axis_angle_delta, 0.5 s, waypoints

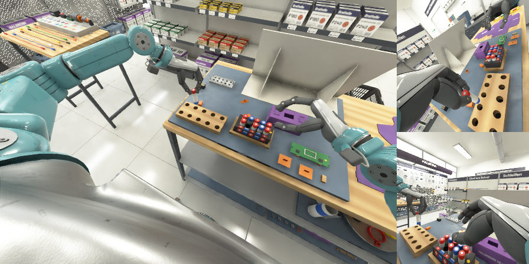R 487 -50 171, 10 78 -62, 87 24 44, 34, tips 15 22 124, 24 71 125, 6 71 125. L 511 257 132, 0 -22 -98, -76 63 -14, 10, tips 15 -34 124, 24 -59 126, 6 -59 125. Base. Camera 137 34 477, 50 27 -82, 47 -88 0

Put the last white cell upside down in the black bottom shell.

right position: -1.3 -1.7 4.2; rotation: 0.95 -0.21 0.22 35.5; gripper: 3.4; thumb: 0.0 0.0 0.0; index: 0.0 0.0 0.0; middle: 0.0 0.0 0.0
left position: -1.6 -10.2 3.8; rotation: -1.00 0.01 0.00 34.9; gripper: 0.0; thumb: 0.1 -1.3 -0.4; index: -0.1 0.7 -0.2; middle: 0.0 0.5 -0.3
base: 0.0 0.0 0.0
